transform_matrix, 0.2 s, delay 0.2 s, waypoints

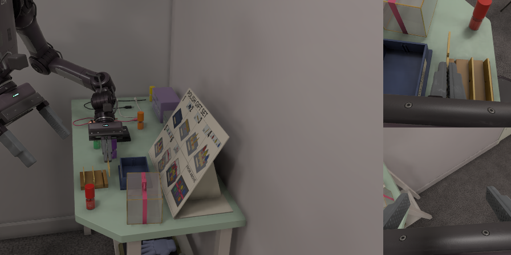R 407 -401 368, 67 -13 -73, -19 -98 0, 110. L 403 65 82, 23 -70 -68, -95 -31 -1, 2. Base. Camera 701 -1079 741, -2 91 -42, 100 5 6
right matrix: 0.719 -0.189 0.669 0.407 -0.140 -0.982 -0.127 -0.401 0.681 -0.003 -0.733 0.368; gripper: 0.110
left matrix: 0.203 -0.952 0.229 0.403 -0.648 -0.306 -0.697 0.065 0.734 -0.007 -0.680 0.082; gripper: 0.002
base: 0.000 0.000 0.000

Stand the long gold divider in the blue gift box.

right matrix: 0.719 -0.189 0.669 0.407 -0.140 -0.982 -0.127 -0.401 0.681 -0.002 -0.732 0.368
left matrix: 0.224 -0.945 0.238 0.471 -0.641 -0.326 -0.694 0.091 0.734 0.003 -0.679 0.083; gripper: 0.000
